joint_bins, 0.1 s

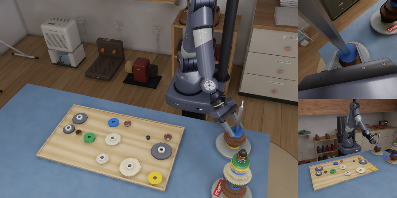R joints -29 21 124 101 24 52, 366 275 110, 32 64 -70, 90 -44 1, 52. Torso joints 468. Base. Camera 1192 248 1017, -67 -29 -68, -34 94 -6

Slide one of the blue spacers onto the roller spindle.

128 128 128 128 128 128 98 128 128 128 128
